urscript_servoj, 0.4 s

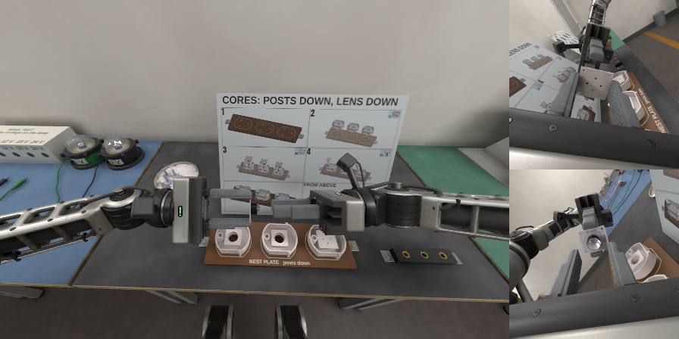R joints 74 69 -107 132 10 28 -86, 285 -43 947, 0 100 -3, 72 -2 -70, 36. L joints 42 64 -72 132 -21 24 -147, 284 17 947, 0 -100 -1, -71 1 -70, 39. Torso joints 342. Base. Head 0 46. Camera 121 0 1216, 70 0 -72, 0 -100 0
servoj([1.2948, 1.2084, -1.8668, 2.2983, 0.1727, 0.4894, -1.5046]) # right
rq_move(173) # right
servoj([0.7417, 1.1100, -1.2617, 2.2994, -0.3737, 0.4231, -2.5609]) # left
rq_move(165) # left
set_torso([0.342])
set_base([0.000, 0.000, 0.0000])
set_head([0.0009, 0.7986])

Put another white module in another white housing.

servoj([1.5353, 1.6072, -1.9539, 2.2918, -0.3402, 0.7457, -1.1005]) # right
servoj([1.2166, 1.1109, -1.6562, 2.3740, -0.6900, 0.2715, -2.0196]) # left
rq_move(253) # left
set_base([0.000, 0.000, -0.0001])
